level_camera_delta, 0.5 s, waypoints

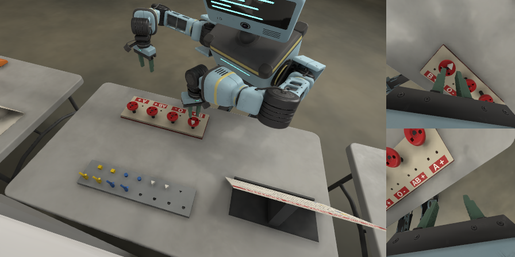R -212 604 881, 0 100 1, -80 -1 60, 59. L 39 641 586, 0 100 -1, -97 -1 -24, 23. Base. Camera 788, 4 79 62, 100 -6 0

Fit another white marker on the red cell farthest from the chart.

R500500500 L500490502500500500500 B500500500
